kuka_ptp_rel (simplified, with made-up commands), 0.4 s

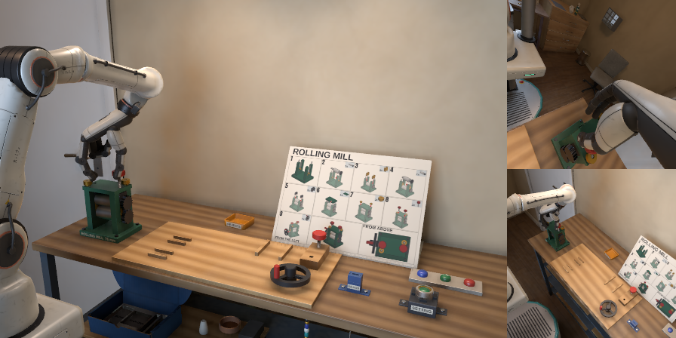R joints -3 18 86 -7 116 -161, 528 127 210, 1 0 -100, -52 85 0, 46, tips 26 31 177, 34 98 178, 9 99 178, -14 57 94, -31 55 84. Torso joints 501. Base. Camera -478 -842 609, 87 42 -28, 43 -90 0

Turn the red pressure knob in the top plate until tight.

PTP_REL {A1 -2.08, A2 6.46, A3 -8.97, A4 -0.08, A5 1.53, A6 2.23}
GRIP(41.0)
SET_thumb({thumb_x -3.5, thumb_y 2.1, thumb_z -1.2})
SET_base({forward 0.0, left -0.3, turn_left -0.03})
